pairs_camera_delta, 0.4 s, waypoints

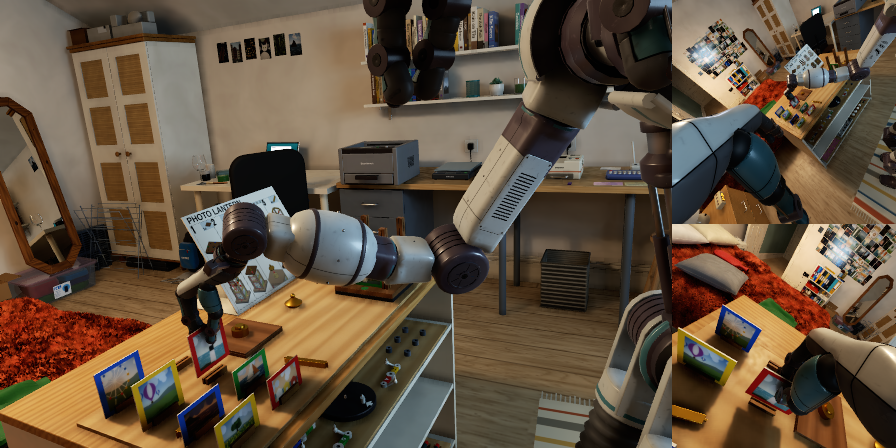R -264 225 1054, 7 96 26, -87 -6 48, 0, tips 21 47 153, 34 64 155, 9 65 154. L 94 -86 280, 8 96 25, 59 16 -79, 119, tips 22 14 152, 30 -130 154, 6 -130 154. Base. Camera 568, -8 -96 -25

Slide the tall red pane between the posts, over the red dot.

R: position x=+81 y=-101 z=+55 rotation rx=+0.8 ry=+0.5 rz=+0.5 thumb thumb_x=+3 thumb_y=+20 thumb_z=-8 index index_x=-3 index_y=-10 index_z=-5 middle middle_x=-1 middle_y=-8 middle_z=-5 | L: position x=+0 y=+0 z=+0
